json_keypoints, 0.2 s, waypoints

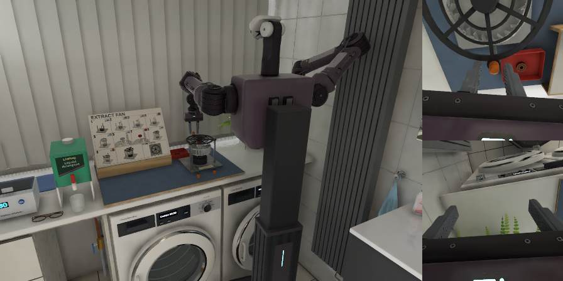R 366 -343 315, 0 0 -100, -9 100 0, 110. L 656 178 195, 1 0 -100, 3 100 0, 34. Base. Camera -956 533 739, 90 -26 -34, -28 -96 0
{"right": {"points": [366.3, -342.8, 435.2, 371.9, -407.2, 315.0, 359.6, -277.8, 315.4]}, "left": {"points": [655.2, 178.1, 315.0, 656.7, 204.9, 195.0, 655.2, 151.2, 195.0]}, "base": [0.0, 0.0, 0.000]}

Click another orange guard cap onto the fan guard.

{"right": {"points": [366.4, -343.2, 434.8, 372.0, -407.5, 314.6, 359.7, -278.1, 315.1]}, "left": {"points": [655.2, 178.9, 314.6, 656.5, 205.5, 194.5, 655.0, 151.9, 194.6]}, "base": [0.2, -0.1, 0.001]}
